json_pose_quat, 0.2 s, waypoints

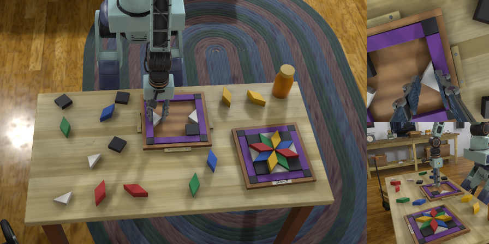R 401 47 39, 0 -2 -100, -1 -100 2, 31. Base. Camera 1348 -12 1334, -57 9 -81, 10 99 4
{"arm": {"position": [0.401, 0.047, 0.039], "rotation": [0.012, 1.000, -0.003, -0.001], "gripper": 0.031}, "base": [0.000, 0.000, 0.000]}

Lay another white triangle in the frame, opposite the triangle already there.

{"arm": {"position": [0.400, 0.047, 0.039], "rotation": [0.013, 1.000, -0.003, -0.001], "gripper": 0.045}}
